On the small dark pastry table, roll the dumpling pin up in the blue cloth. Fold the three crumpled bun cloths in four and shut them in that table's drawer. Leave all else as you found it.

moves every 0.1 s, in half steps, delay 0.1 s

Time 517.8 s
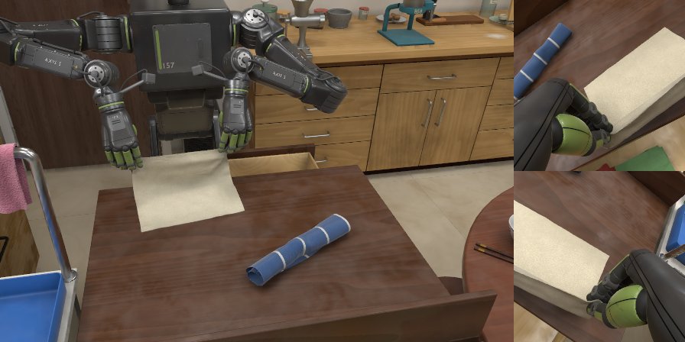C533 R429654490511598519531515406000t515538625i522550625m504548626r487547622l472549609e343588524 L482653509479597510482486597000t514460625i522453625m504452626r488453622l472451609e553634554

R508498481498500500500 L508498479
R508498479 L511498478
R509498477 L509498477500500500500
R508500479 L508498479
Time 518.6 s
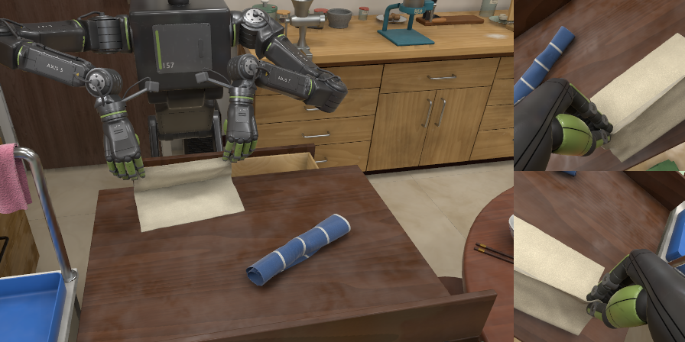C533 R432655480510598519531515406000t515538625i522550625m504548626r487547622l472549609e348588519 L485654499479597512482484597000t514460625i522453625m504452626r488453622l472451609e553633553

R506514481502500502500 L508516481502498498500
R508514481502500502500 L506514481
R508514481 L506514481502500500500
R508512481502500500500 L507514483
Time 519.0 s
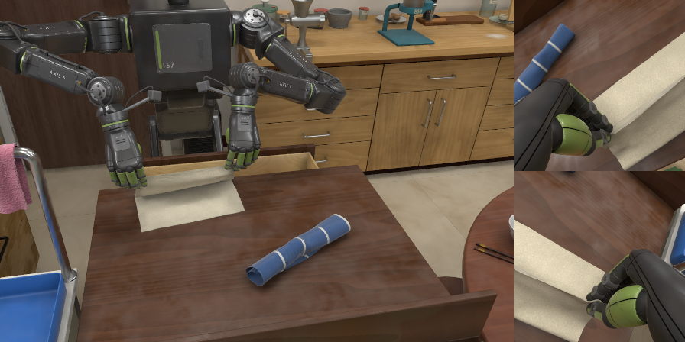C533 R434659476508597521531517406000t515538625i522550625m504548626r487547622l472549609e352589517 L487658495479597513481483597000t514460625i522453625m504452626r488453622l472451609e552634553

R505514483 L507514483502498500500
R505514483502500500500 L507516483502498498500
R505516483502500502500 L507516483502498498500
R507516483502500502500 L505516483502500500500
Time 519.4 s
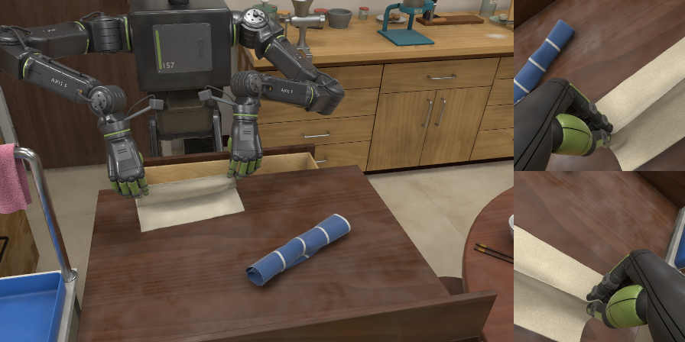C533 R435662471508597523531519407000t515538625i522550625m504548626r487547622l472549609e355591515 L488662491480597516481480596000t514460625i522453625m504451626r488453622l472451609e551635552

R507516485 L505516485502500500500
R507514485502500500500 L507516485504498499500
R505516485504500503500 L507516485
R505516483 L505516483502498500500
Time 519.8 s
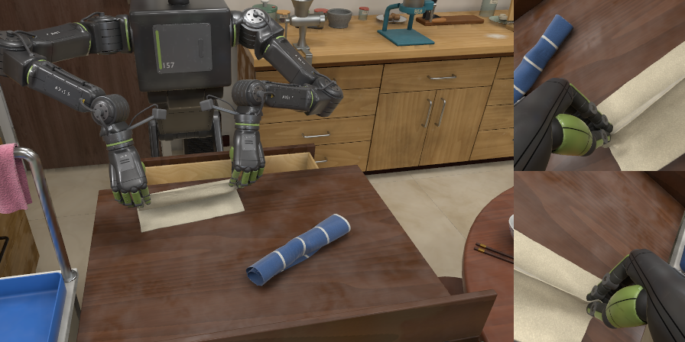C533 R437666468507597524530521407000t515538625i522550625m504548626r487547622l472549609e359593512 L490665487479596518480478595000t514460625i522453625m504451626r488453622l472451609e550636552

R505516483502500500500 L505518483502500500500
R505516485504500501500 L507518485504500499500
R507516485504500503500e529506487 L507516485504498499500
R507516483504500503500 L505514483504498499500e492494490
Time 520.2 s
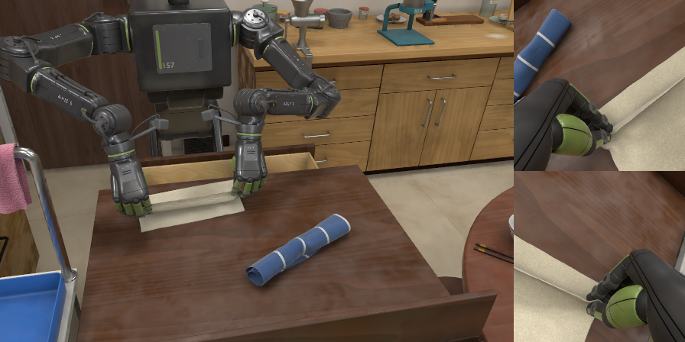C533 R438670464505596527530524408000t515538625i522550625m504548626r487547622l472549609e363596510 L491670483479596521479475595000t514460625i522453625m504451626r488453622l472451609e548637551

R507512483504500503500 L505512483504498499500
R505508485504500503500 L505508485504496499500
R504506489504500503500 L504506489504498499500
R504500491 L504502491504498499500
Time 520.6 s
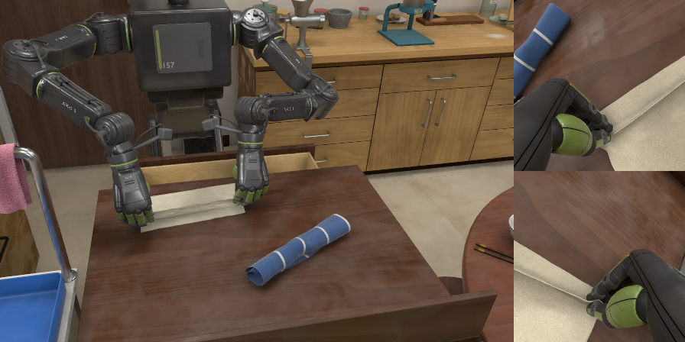C533 R439673460503595530530528409000t515538625i522550625m504548626r487547622l472549609e368597508 L492672480479595524477472593000t514460625i522453625m504451626r488453622l472451609e546636548

R503498496502500502500
R500498500
hold
hold
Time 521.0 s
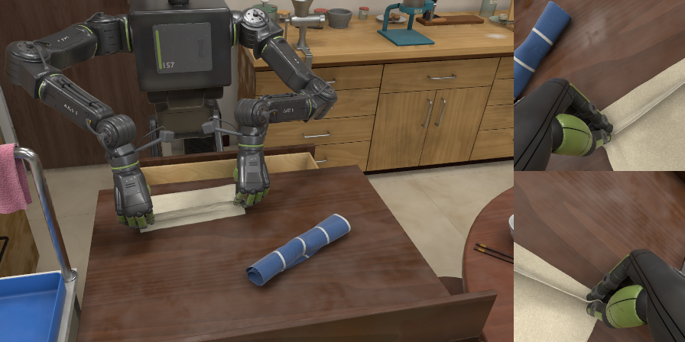C533 R439673459502595531529529409000t515538625i522550625m504548626r487547622l472549609e370598508 L492673478480595525476470593000t514460625i522453625m504451626r488453622l472451609e545635547

hold
R500498500 L502498498
R500500498502500500500 L503498496502500500500
R501500494 L503498495
R502500492504500503500 L504500493504498499500
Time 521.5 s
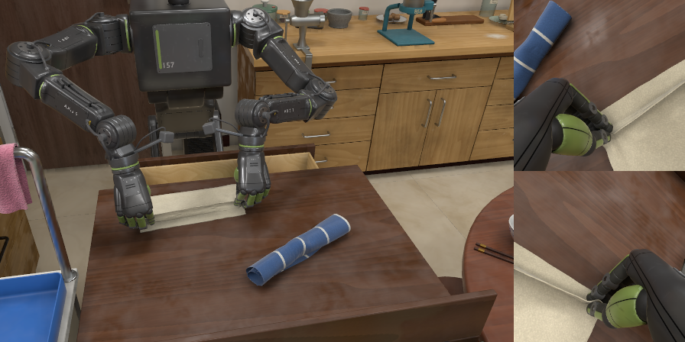C533 R440674458502595532529530409000t515538625i522550625m504548626r487547622l472549609e370598507 L493673478479594526476470592000t514460625i522453625m504451626r488453622l472451609e545635547

R504500493503500505500 L504500491504498499500
R504500491504500503500 L504500491504498499500
R504498491504500503500 L504500491504498499500
R504498493504500503500 L504500491504498499500
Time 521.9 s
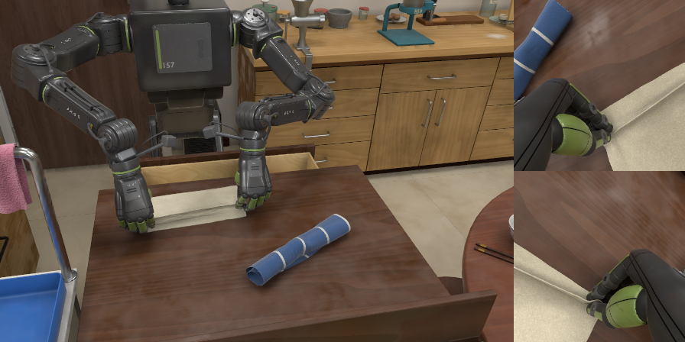C533 R440674456500594535529533410000t515538625i522550625m504548626r487547622l472549609e374599507 L494673476480594529475467591000t514460625i522453625m504452626r488453622l472451609e543634545

R502500492501500504500 L504500491
R501500494502500502500 L503500495502500498500
L500500498
R500498500 L500500500
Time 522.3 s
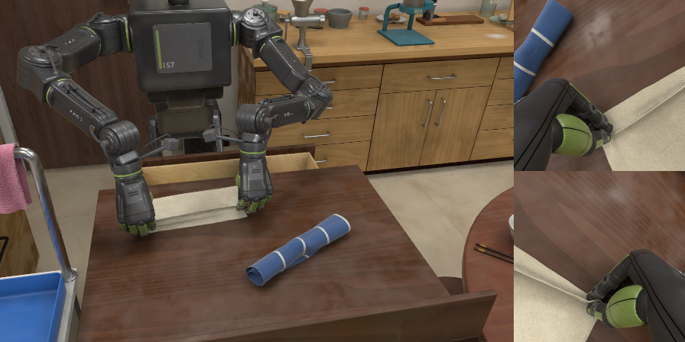C533 R441674455498593536528535411000t515538625i522550625m504548626r487547622l472549609e377600506 L494673474480593531474465590000t514460625i522453625m504451626r488453622l472451609e541633543

L502500500500500500500
L502498502
hold
hold
hold
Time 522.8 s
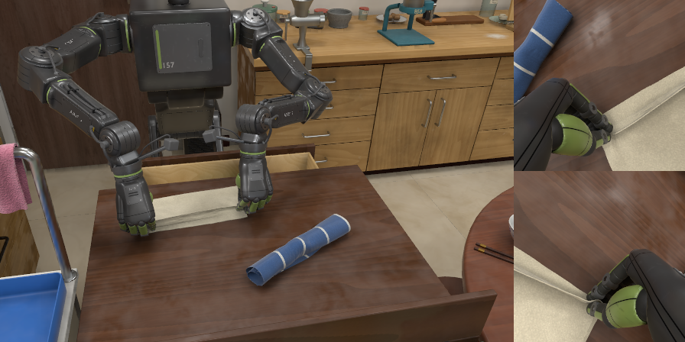C533 R441674454498593536528535411000t515538625i522550625m504548626r487547622l472549609e377600506 L494673474480593531474464590000t514460625i522453625m504451626r488453622l472451609e541633543

R500496502496500499500t501512496i499494498m500498498r500502500l500502500 L500498502496500499500t502490496i498503498m500503498r500498500l500498500
R500496502492500498500t501503498i500506501m500506499r500508500l499509501 L500496502492500498500t502499498i499494501m500495499r500492500l498492501
R500494500486502497500t500494499i499511501m500510499r500512500l499515501 L498496500487500495500t501508499i500486501m500487499r500488500l499485501
R502494498482504496500t500491499i499514500m500511499r500514500l501512500 L498496498483500495500t502511500i500484502m500487500r500486500l500488500
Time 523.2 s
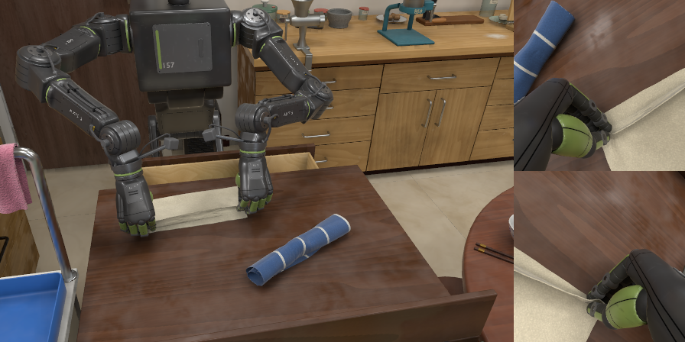C533 R441674454499594533528532409000t515538625i522552626m504551625r487551622l472554610e376599506 L494673473481594528474468591000t513460624i521450625m504448626r488449622l471446610e541634544

R503494496483502495500t500490500i499512499m500512500r500511500l501507499 L500496498485500495500t502511501i499487500m500489500r500489500
R503494496487502495500t500495500i500506499m500507501l501505499 L501494496487500495500t500505500i499495499m500495500l501495499
R501496494486502497500 L501494494487500495500i500499499
R504496493486502497500e498494502 L502496492487500495500
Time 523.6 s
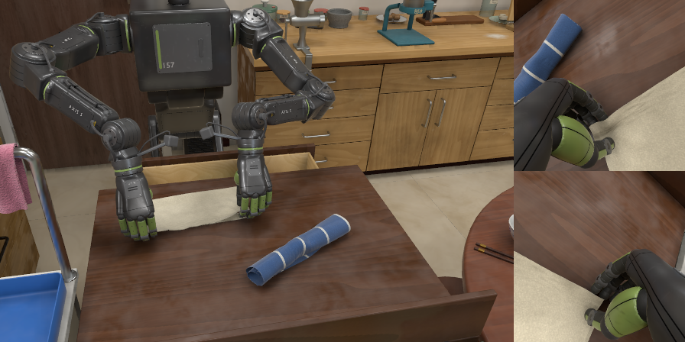C533 R442673453503598522527520406020t515529624i521564626m504564625r487564622l473565609e373598507 L494673472485597517473480594020t515471624i521435625m504436625r488436622l472435609e543635546

R503498495489502496500e498494502 L502498492489500496500
R503496495492500498500 L503498495493500496500
R501496494494500499500 L503496495495500497500
R503496495496500499500 L502496492496500497500
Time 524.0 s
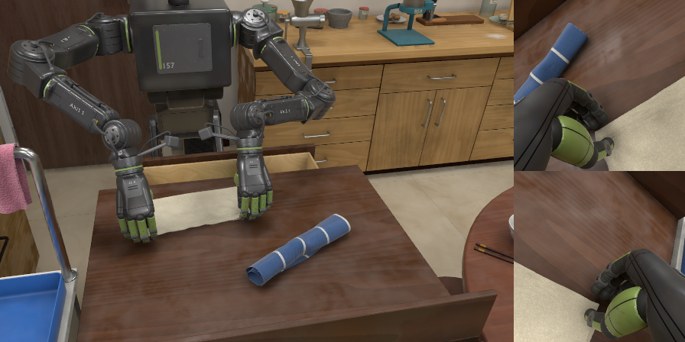C533 R442673451504599514527513404020t515529624i521564625m504564626r487565622l473567609e372597507 L495673470488599510472487595020t515471624i521436625m504436625r487435622l472433609e544635546

R501498494496500501500 L502496492496500497500
R504496493494500501500 L502496492495500497500
R503496495 L502496492
R503496496496500499500 L501496494496500497500
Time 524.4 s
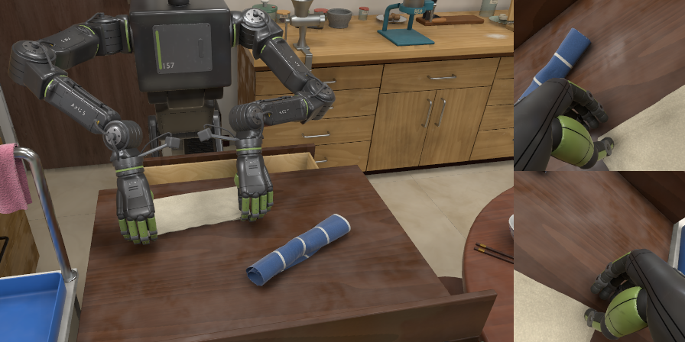C533 R443673449504599511526509404020t515529624i521564625m504564626r487565622l473567609e373597507 L495672467490599507472491596020t515471624i521436625m504436625r487435622l472433609e543635546

R501496496496500499500 L503496495
R500498498 L500498498496500499500
R500498500498500500500 L500498500
hold
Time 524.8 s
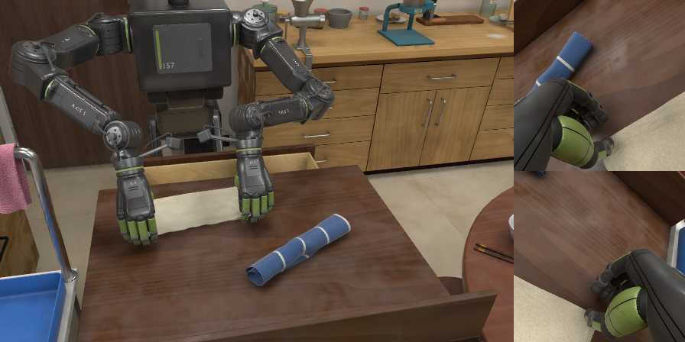C533 R443673447505599509526508404020t515529624i521564625m504564626r487565622l473567609e373597507 L496672466491599505472493596020t515471624i521436625m504436625r487435622l472433609e543635545

hold
Rt500499500i500501500m500501500r500501500l500501500 L500496500t500502500i500498500m500498500r500498500l500498500
R500492502t500492500i500508500m500508500r500508500l500508500 L500488500500504498500t500514500i500486500m500486500r500489500l500486500
R498486500498498500500r500508500 L498480500498508498500t500526500i500475500m500474500r500476500l499479500
R498478500496496497500 L498472500496510497500t500528500i500472500m500477501r500476501l499475497
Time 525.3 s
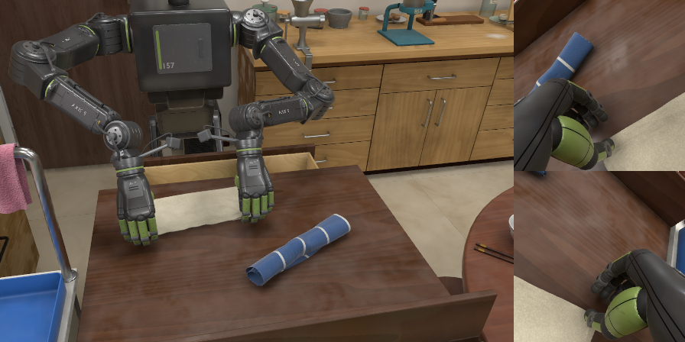C533 R443673447505600509526507404024t515527624i521566625m504566626r487567622l473569609e373597507 L496672466492600505473493596028t515474624i521432625m504432625r487432622l472429609e543635545

R498472500 L498468500495514497500m500482500r500483500l501484497e509480498
R496470501496496497500 L496468501495522495500r500489499
R494472501496496497500 L493472503496528497500l501497499
R489474502497494495500 L489478504498532498500
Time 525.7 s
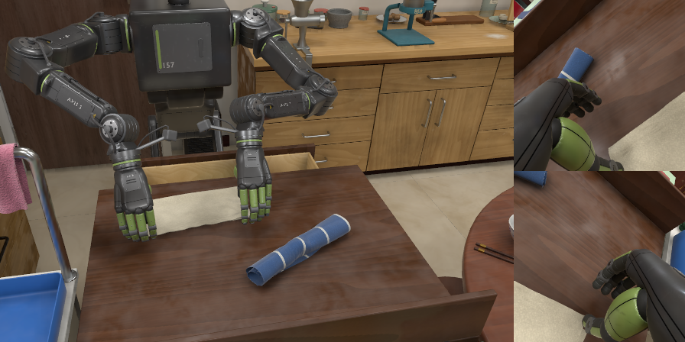C533 R443668447506600506529504404036t515521624i521572625m504572626r487573622l473574609e371595508 L495666465495600502484497599082t515502624i521404625m504405626r487407622l472404606e545631545

R487474504497494495500 L487476504498534498500
R481476504499492496500 L485478505498534498500
R476478505499492496500 L482480507498532500500
R474480509498492498500 L480482506498532500500
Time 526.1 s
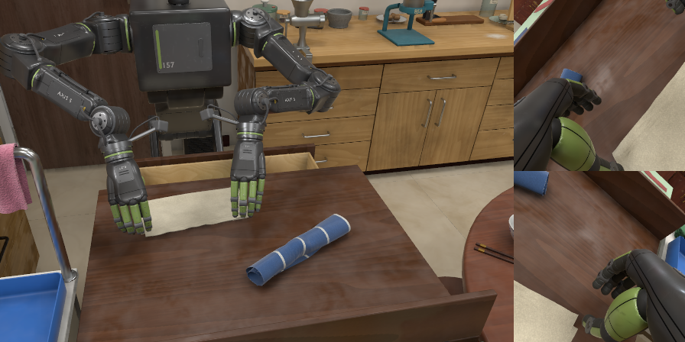C533 R440663447509599505534502406036t515521624i521572625m504572626r487573622l473575609e366594509 L493661466497600502508498600084t515503624i521404625m504404626r487403622l472403606e546629545

R471480511498494498500 L478484508498532498500
R471480511497492495500 L476488507496532497500
R469480510497492495500 L476490507496534499500
R469482510498492498500e472490517 L476492507498534500500
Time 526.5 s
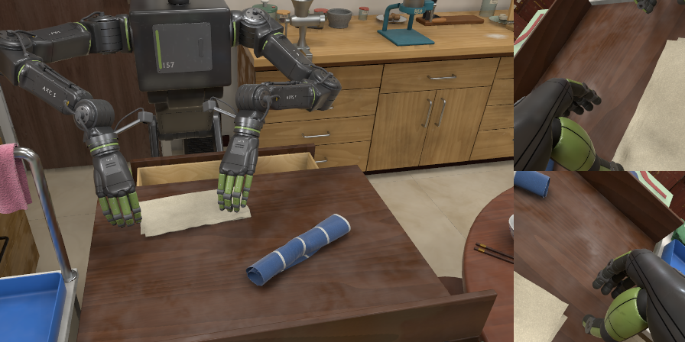C533 R434659448511599504539499408036t515521624i521572625m504572626r487573622l473575609e358593513 L488658467499600501532499595084t515503624i521404625m504404626r487403622l472403606e546628545

R471482511498492498500e472494517 L476494507498532498500
R473482511499492496500e472498517 L478496508498532498500
R475480511499492496500e472500517 L478498510498532500500
R477480514498492498500 L476498509498532500500
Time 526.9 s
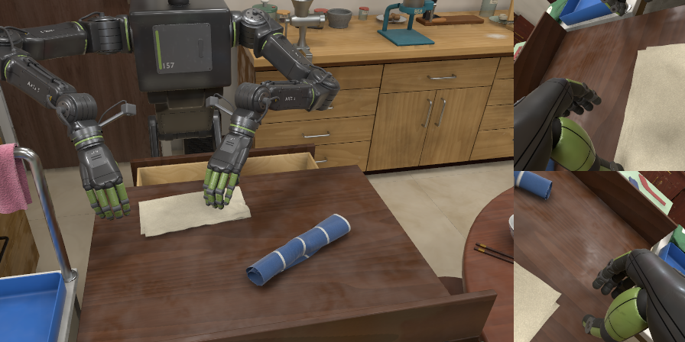C533 R428655450514599503544497410036t515521624i521572625m504572626r487573622l473575609e351592517 L483657468501600500554500584084t515503624i521404625m504404626r487403622l472403606e545627543

R477480514498492498500 L476498509498532500500
R477482514500492498500 L476500509498534500500
R477482514500492498500 L474500509498534500500
R478480516498492498500 L472502509498532500500
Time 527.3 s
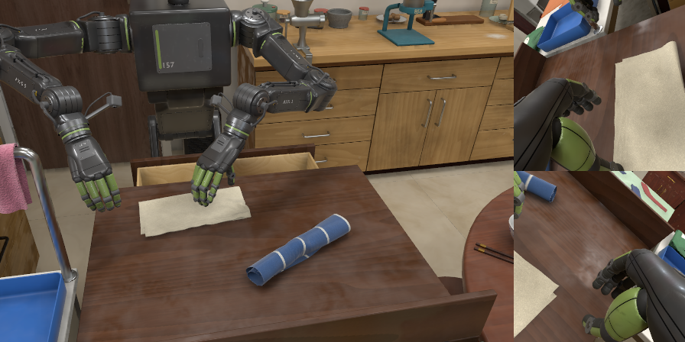C533 R422652453515599503549495413036t515521624i521572625m504572626r487573622l473575609e345592521 L478658470501600498573501568084t515503624i521404625m504404626r487403622l472403606e543627542

R478482516498492498500 L473502511496532499500
R478482518498492498500 L471504511496532499500
R478482518498492498500 L471506511498532500500
R480484516500492498500 L473506511498530500500
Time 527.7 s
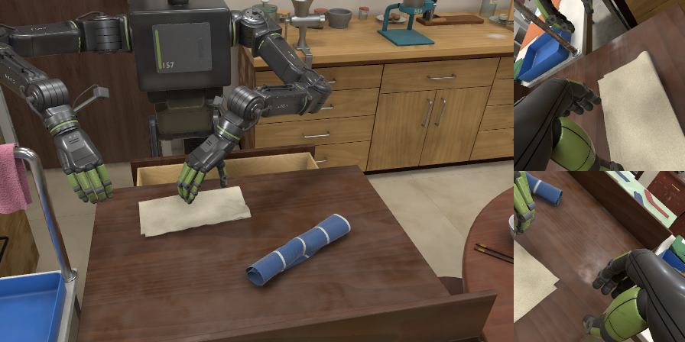C533 R417648456517598503554493416036t515521624i521572625m504572626r487573622l473575609e340592525 L471659471501600496588501548084t515503624i521404625m504404626r487403622l472403606e539628540

R483486515500494498500 L476506509498528500500
R487488514500494498500 L480506508498522500500
R492490511 L487504505500514500500
hold
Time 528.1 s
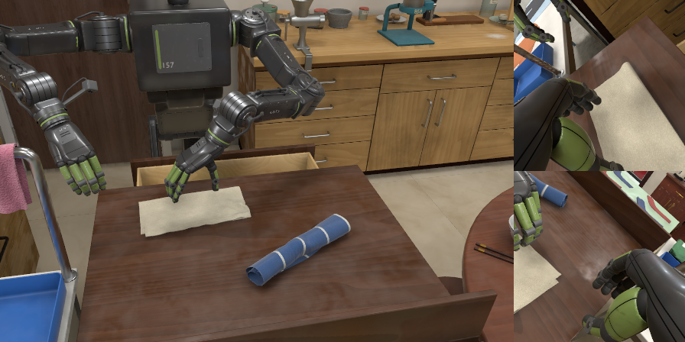C533 R413645459519598503558492419036t515521624i521572625m504572626r487573622l473575609e336593529 L466660473500600495596501529084t515503624i521404625m504404626r487403622l472403606e534628537

R499496504 L502498502500502500500
hold
R502498502 L502498502
hold
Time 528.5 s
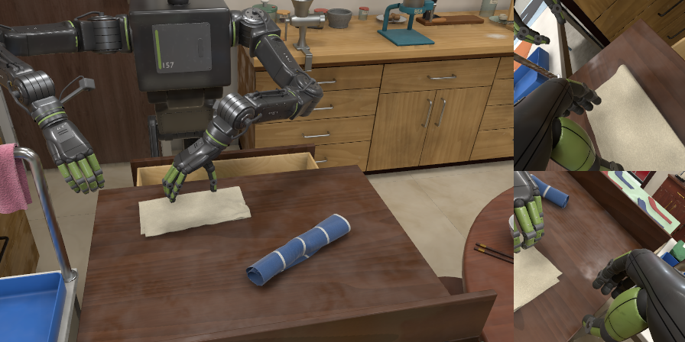C533 R413645459519598504559492420036t515521624i521572625m504572626r487573622l473575609e335593530 L465661473500600495597501526084t515503624i521404625m504404626r487403622l472403606e533628537

hold
hold
R504498503
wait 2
R502498502
hold
L502500502
L501504504
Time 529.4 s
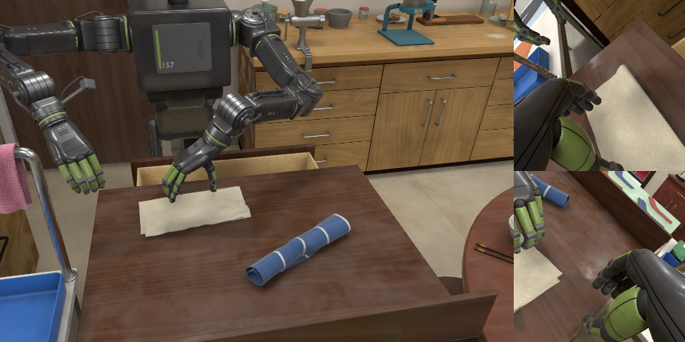C533 R413645459519598504559492419036t515521624i521572625m504572626r487573622l473575609e335593530 L465661473500600495597501526084t515503624i521404625m504404626r487403622l472403606e533628537

L499508504
L499508504
L499508504
L499508506
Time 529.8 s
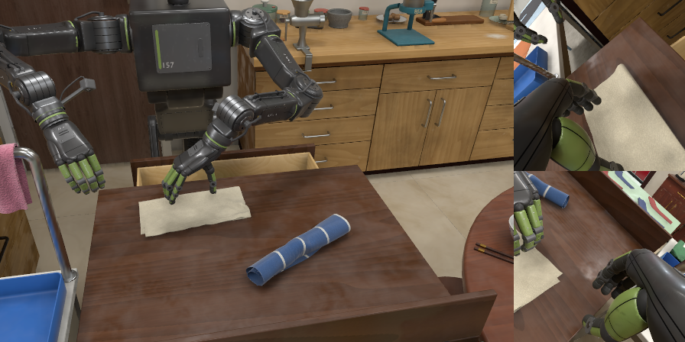C533 R413645459519598504559492419036t515521624i521572625m504572626r487573622l473575609e335593530 L465662473500600495596501526084t515503624i521404625m504404626r487403622l472403606e533629537

L499508504500498502500
L499508504e504500501
L499508504
L499508504
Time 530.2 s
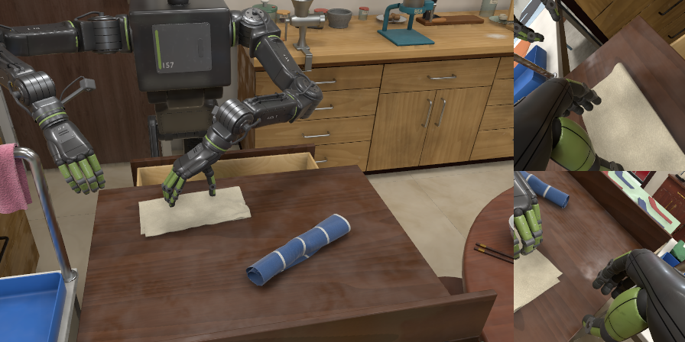C533 R413645459519598504559492419036t515521624i521572625m504572626r487573622l473575609e335594530 L464665474499600495596502527084t515503624i521404625m504404626r487403622l472403606e534630538

L497508504
L499508504
L499508504
L501510504498498500500
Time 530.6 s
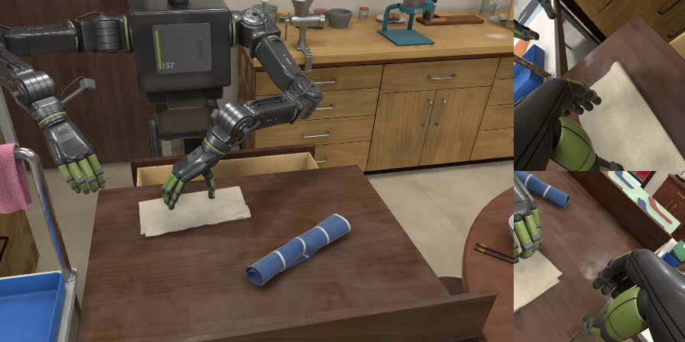C533 R413645459519598504559492420036t515521624i521572625m504572626r487573622l473575609e335594530 L463667474499600495596502527084t515503624i521404625m504404626r487403622l472403606e534631538

L499510504
L502508502
L500506502
L502508502
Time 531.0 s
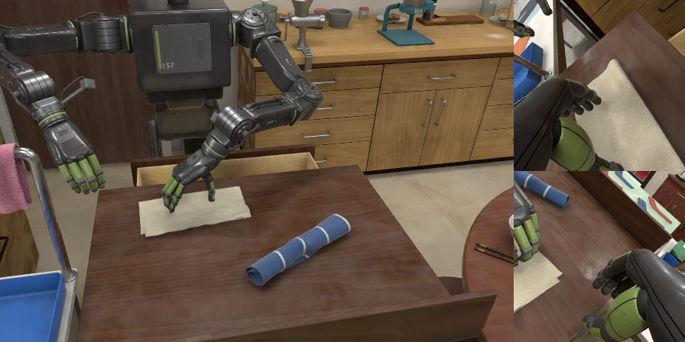C533 R413645459519598504559492419036t515521624i521572625m504572626r487573622l473575609e335594530 L463669474500600494596502528084t515503624i521404625m504404626r487403622l472403606e534632539

L502508502
L502508502
L502508502
L502510502
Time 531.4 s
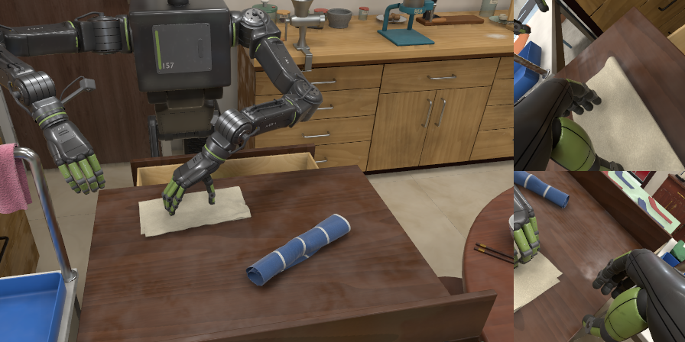C533 R413645459519598504559492419036t515521624i521572625m504572626r487573622l473575609e335594530 L463671474500600494596502528084t515503624i521404625m504404626r487403622l472403606e534633539

L502510502
L502508502
L502508502
L502508500
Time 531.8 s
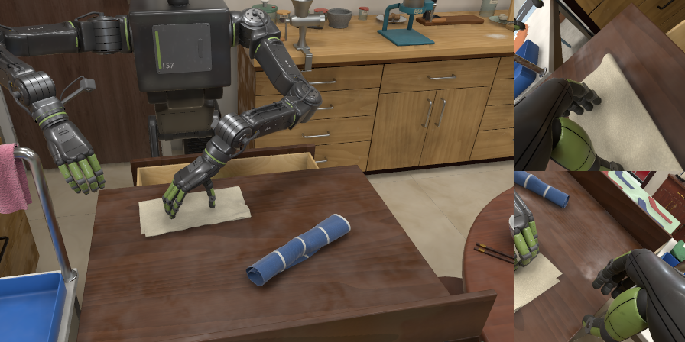C533 R413645459519598504559492419036t515521624i521572625m504572626r487573622l473575609e335594530 L463674474500600494596502528084t515503624i521404625m504404626r487403622l472403606e534635540

L500506500
L502498502
Lt500499501
hold
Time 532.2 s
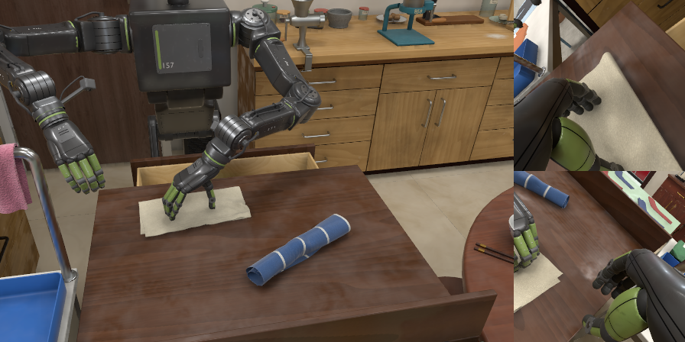C533 R413645459519598504559492419036t515521624i521572625m504572626r487573622l473575609e335594530 L463675474500600494596502528084t515503624i521404625m504404626r487403622l472403606e533635540

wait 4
Lt501500500
L502502502
hold
L502502502
L502504502
hold
hold
Lt500496500i500506500m500504500r500505500l500504502
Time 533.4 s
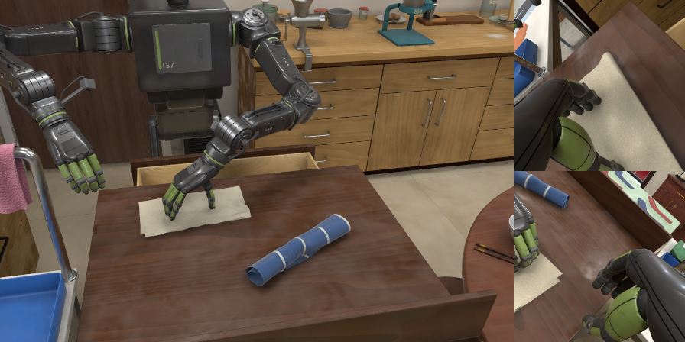C533 R413645459519598504559492419036t515521624i521572625m504572626r487573622l473575609e335594530 L463675474500600494596501528084t515503625i521404625m504404626r487403622l472403606e533635540

hold
Lt500495500i500505500m500505500r500505500l500504502
Lt500494500i500506500m500505500r500505500l500504502
Li500506500m500505500r500505500l500505501
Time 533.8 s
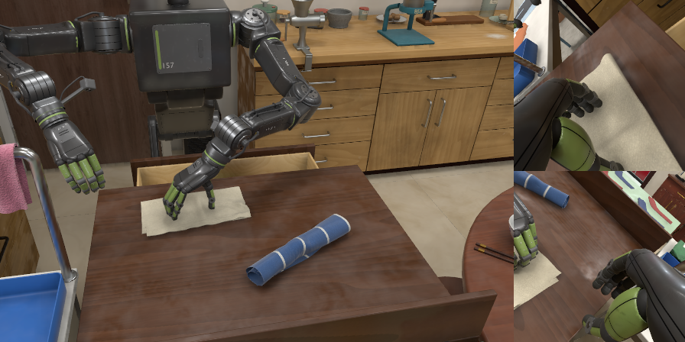C533 R413645459519598504559492419036t515521624i521572625m504572626r487573622l473575609e335594530 L463675474500600494596502528078t515501624i521409625m504408626r487409622l472407608e533635540

Lt501494500i500506500m500505500r500505500l500505501
Lt501493500i500506500m500505500r500505500l500506500
Lt501493500i500506500m500505499r500505500l500506500
L502504502t500493501i500506501m500505500r500505500l500505500
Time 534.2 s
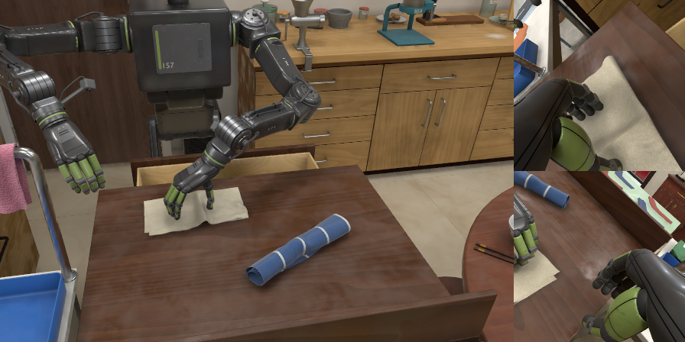C533 R413645459519598504559492420036t515521624i521572625m504572626r487573622l473575609e335594530 L463675474500600494596502528066t515496624i521416625m504414625r487415622l472415609e533635540

Lt500493500i500505500m500505500r500505500l500505500
Li500505500m500505500r500505500l500505500
Lt501495500i500505500m500505500r500505500l500505500
L502504502t501494500i500505500m500505500r500505500l500505500
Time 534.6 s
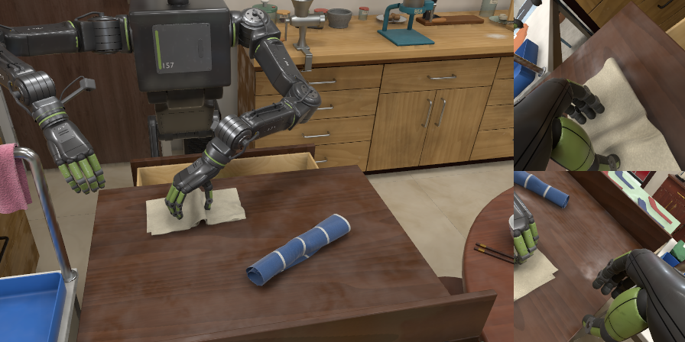C533 R413645459519598504559492419036t515521624i521572625m504572626r487573622l473575609e335594530 L463675474500600494596502528056t514491624i521420625m504421625r488421622l472422609e533635540

Lt501494500i500505500m500505500r500505500l500505500
Lt501494500i500505500m500505500r500505500l500505500
Lt501494500i500505500m500505500r500505500l500505500
Lt500494500i500505500m500505500r500505500l500505500
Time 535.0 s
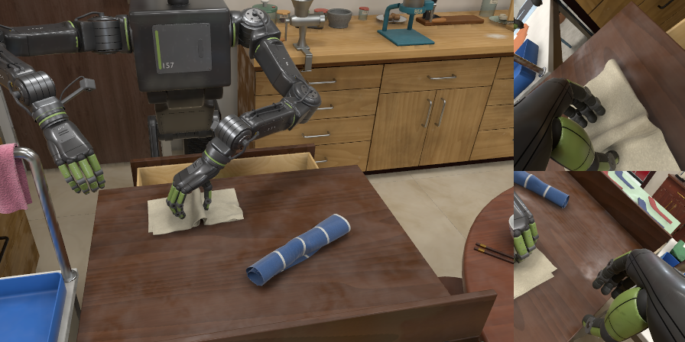C533 R413645459519598504559492419036t515521624i521572625m504572626r487573622l473575609e335594530 L463675474500600494596502528046t515487624i521424626m504427625r488428622l472428609e533635540

Lt500494500i500506500m500505500r500505500l500505500
L504504503t500495500i500506500m500505500r500505500l500505500
Lt500495500i500506500m500505500r500505500l501505500
Lt500495500i500506500m500505500r500505500l501505500
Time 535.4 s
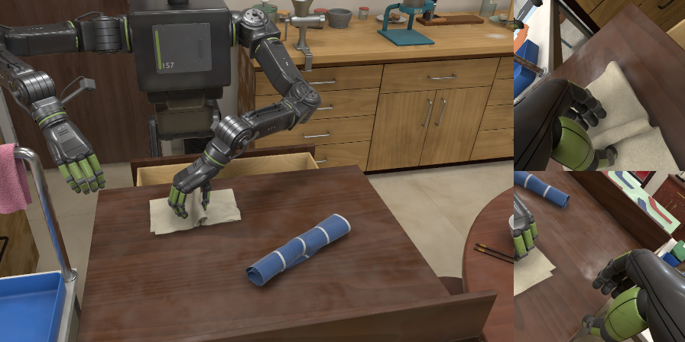C533 R413645459519598504559492419036t515521624i521572625m504572626r487573622l473575609e335594530 L463675474499600494596502528035t515482624i521429626m504433625r488434622l472435609e533635540

Lt500495500i500506499m500505500r500505500l500505500
Lt501495500i500507499m500505500r500505500l500505500
Lt501495500i500506500m500505500r500505500l500505500
Lt501494500m500505500r500505500l500505500
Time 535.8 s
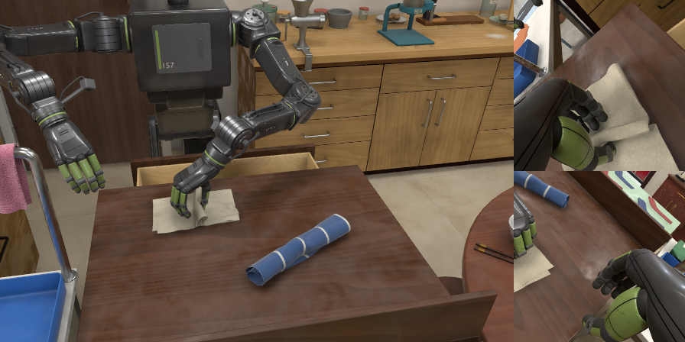C533 R413645459519598504559492419036t515521624i521572625m504572626r487573622l473575609e335594530 L463675474499600494596502528025t515478624i521436625m504440625r488440622l472441609e533635540

Lt500494500i500505500m500505500r500505500l500505500
Lt500494500i500506500m500505500r500505500l500505500
Lt500494500i500506500m500505500r500505500l500505500
L503504505t500494500i500507500m500505500r500505500l500505500
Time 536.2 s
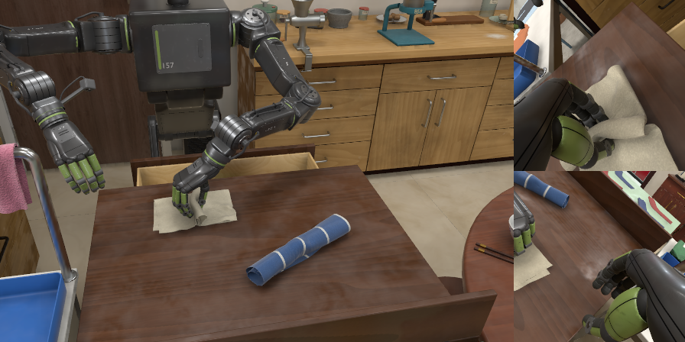C533 R413645459519598504559492419036t515521624i521572625m504572626r487573622l473575609e335594530 L463674474499600494596502528013t515471624i521441626m504446625r487447622l472447609e533635540

Lt500494500i500507499m500505500r500505500
Lt500494500i500508499m500506500r500504500
Lt500494500i500507499
Lt500492499i500507498
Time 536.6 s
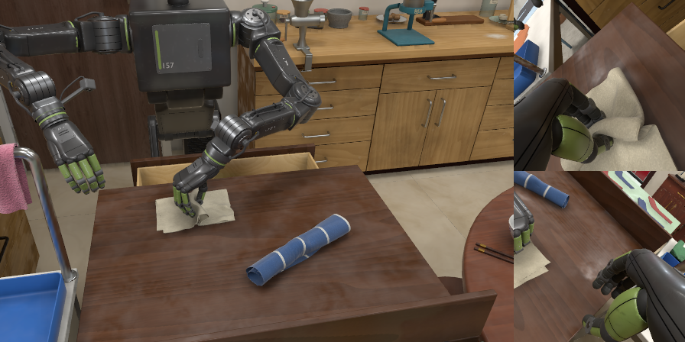C533 R413645459519598504559492419036t515521624i521572625m504572626r487573622l473575609e335594530 L463674474499600494596503528003t515467625i521447626m504451626r487452622l472451609e533635540

Li500504498m501503498
Lt501487496i499506498m501504498
Lt502483495i499507498m501505498
hold
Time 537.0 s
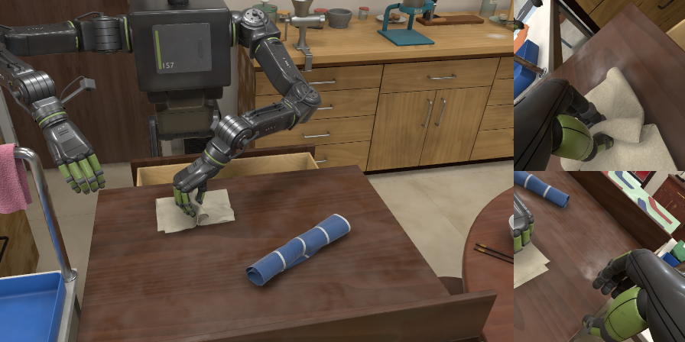C533 R413645459519598504559492420036t515521624i521572625m504572626r487573622l473575609e335594530 L463674474500600494596502528001t515467626i521450626m504451626r487453622l472451609e533635540

hold
L502504502m500505497
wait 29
L502496502
hold
L502490502
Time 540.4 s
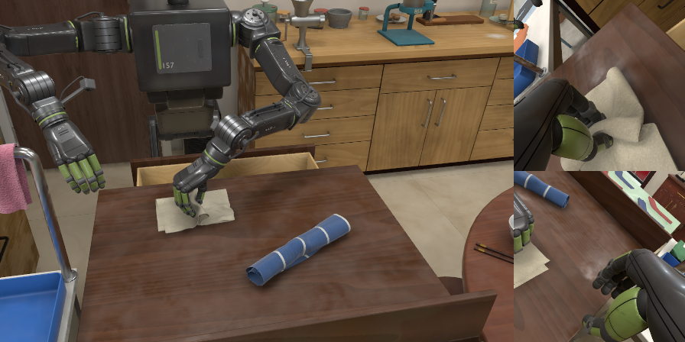C533 R413645459519598504559492419036t515521624i521572625m504572626r487573622l473575609e335594530 L463674474500600494596502528001t515466625i521449626m504451626r487453622l472451609e533635539

L504484503
L504478503
L502476502
L502476502
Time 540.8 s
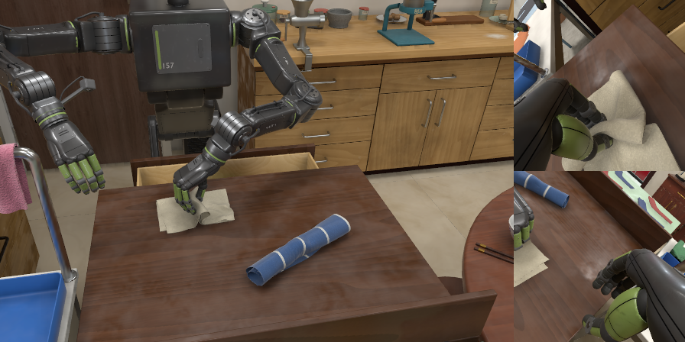C533 R413645459519598504559492419036t515521624i521572625m504572626r487573622l473575609e335594530 L464672474500600494596502528001t515466625i521449626m504451626r487453622l472451609e534634539

L501478504
L502478502
L500476502
L500476502
